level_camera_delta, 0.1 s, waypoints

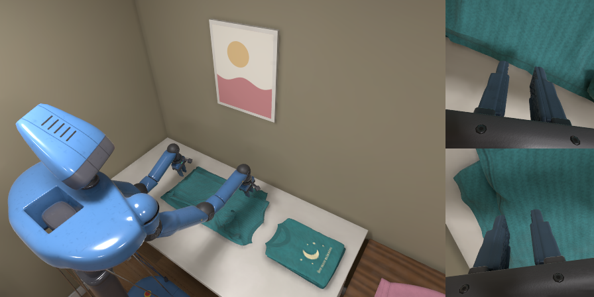R 50 1379 1234, 12 98 16, -59 20 -78, 28. L -374 1386 1445, 9 99 11, -45 14 -88, 28. Base. Camera 2286, -5 64 77, 100 8 0

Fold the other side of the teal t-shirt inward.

R500500500499500500500 L499500500 B539500500
